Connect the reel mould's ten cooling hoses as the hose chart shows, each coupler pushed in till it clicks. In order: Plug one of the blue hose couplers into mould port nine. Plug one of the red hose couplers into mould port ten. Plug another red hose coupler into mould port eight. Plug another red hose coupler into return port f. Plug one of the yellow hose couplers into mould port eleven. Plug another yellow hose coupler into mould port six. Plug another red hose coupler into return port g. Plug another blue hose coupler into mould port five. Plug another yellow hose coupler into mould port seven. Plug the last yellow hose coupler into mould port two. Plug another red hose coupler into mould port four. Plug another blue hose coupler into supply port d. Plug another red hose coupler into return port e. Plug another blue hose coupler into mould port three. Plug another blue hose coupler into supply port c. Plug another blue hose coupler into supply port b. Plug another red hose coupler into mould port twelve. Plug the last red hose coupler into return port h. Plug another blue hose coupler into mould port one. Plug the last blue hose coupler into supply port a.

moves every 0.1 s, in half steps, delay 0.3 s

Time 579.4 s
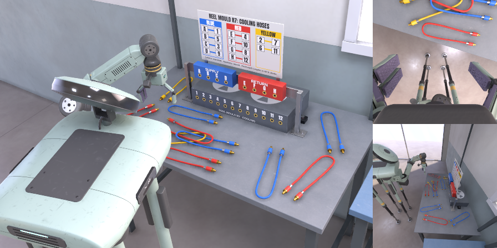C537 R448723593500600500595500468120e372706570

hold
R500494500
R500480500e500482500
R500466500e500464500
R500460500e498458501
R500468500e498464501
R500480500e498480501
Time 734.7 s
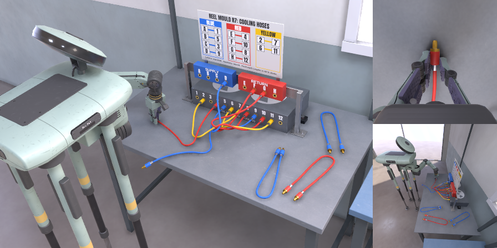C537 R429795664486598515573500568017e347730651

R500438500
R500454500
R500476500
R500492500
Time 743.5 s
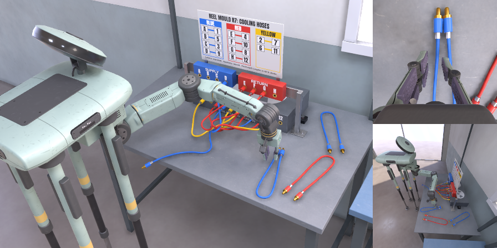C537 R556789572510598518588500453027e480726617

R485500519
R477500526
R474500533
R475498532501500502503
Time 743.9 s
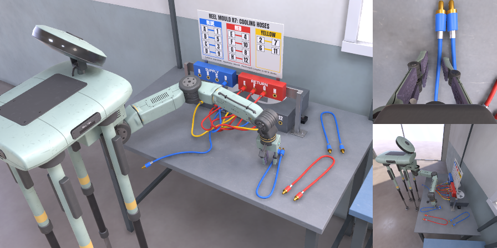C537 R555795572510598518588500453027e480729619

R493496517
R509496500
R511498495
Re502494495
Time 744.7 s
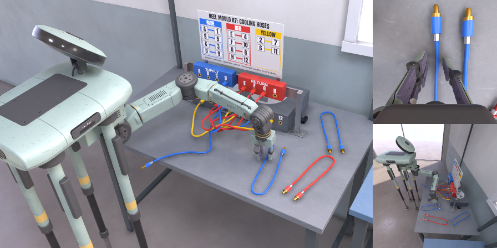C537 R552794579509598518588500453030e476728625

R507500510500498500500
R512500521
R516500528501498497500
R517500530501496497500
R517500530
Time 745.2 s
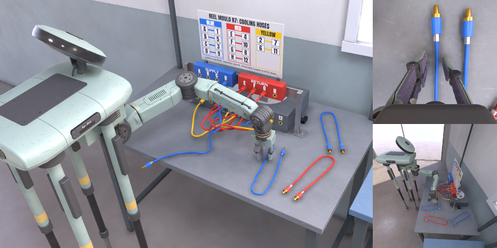C537 R552794579509598518589500454030e476728625

R517502530500496500500
R516504528e500500500
R513506523e498498501
R507504514502500499500
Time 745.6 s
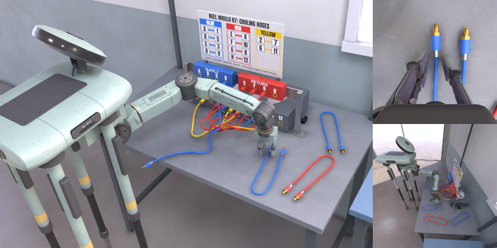C537 R556794586510598519590500456030e476729626

hold
hold
R500502500500500500470
hold
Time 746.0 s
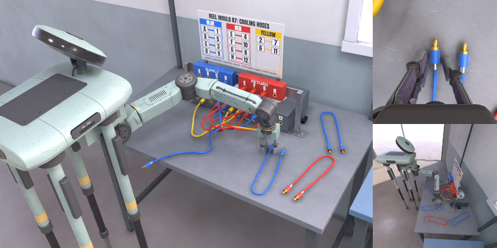C537 R558795590510598519590500457030e476729626

hold
hold
R500500500
hold
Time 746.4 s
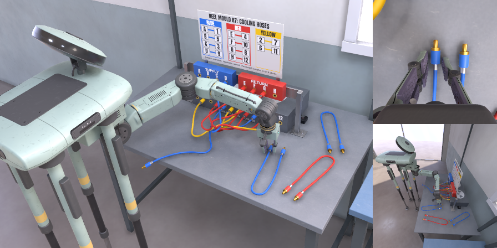C537 R558795590509598519590500457023e476729626

hold
hold
R500498500
R500482500
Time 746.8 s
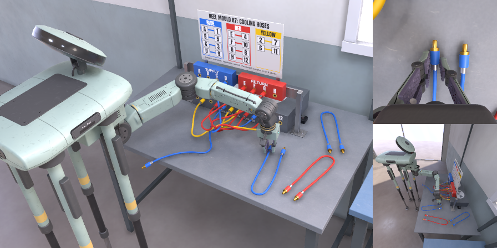C537 R558795590509598519590500457017e476729626

R500462500
R500442500
R502432499
R500440500e499466489
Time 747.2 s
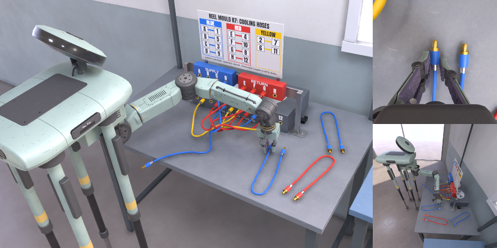C537 R558794590510598519590500457017e475728626

R500452500
R500474500
hold
hold
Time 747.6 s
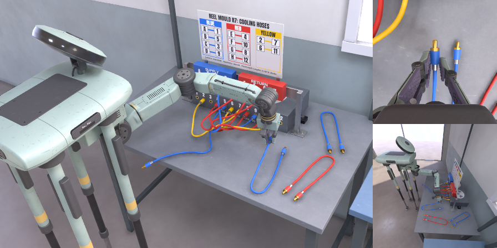C537 R558781590510598519590500457017e475722625

hold
R487480502
R472458502
R453430503
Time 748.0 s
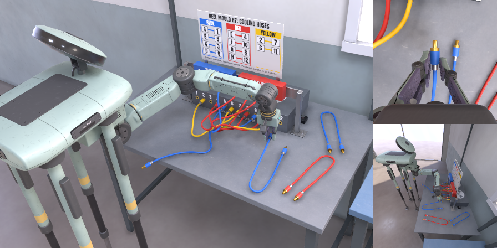C537 R558777590510598519590500457017e474720624

R442412504e461446525
R436402504e456440523
R431394504e454442520
R431398504e455448517
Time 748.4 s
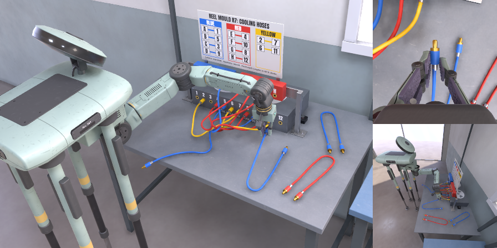C537 R553769591510598519590499457017e471716628

R433398503e455448513
R431396504e455448508
R430396503e453450505
R428398503499502503500e453452503
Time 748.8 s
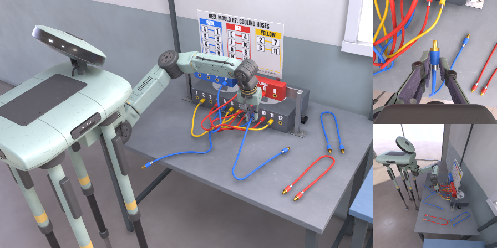C537 R538747592511598519590499457017e460704633

R425406505e454460506
R412424507499504503500e448474521
R395446508501504502500e440486531
R384470507501504502500
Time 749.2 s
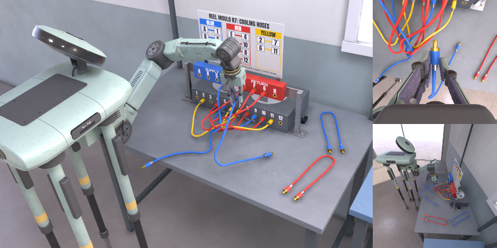C537 R523725593510598519590499456017e450693635

R380490509499504503500
R377498512499506503500e418508546
R382500521499506503500e409506542
R410500552497506504500e403512538
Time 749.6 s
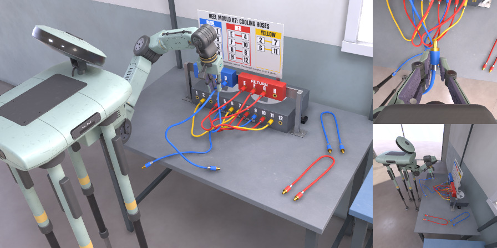C537 R502713594511597519588499453017e437689641

R447502588497506504500e406522536
R486512609499504503500e429532532
R510526613501504502500e453542531
R519552600501506502500e451534523
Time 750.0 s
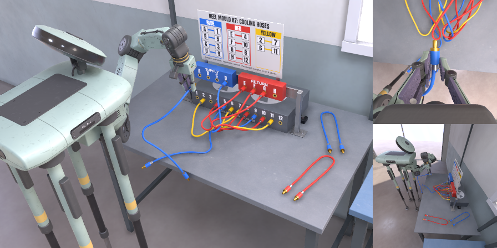C537 R478713601512597519586499449017e417691651

R518578589500506500500e449538522
R516594579502506499500e460554528
R514600571e462548523
R513604569500504500500e459538515
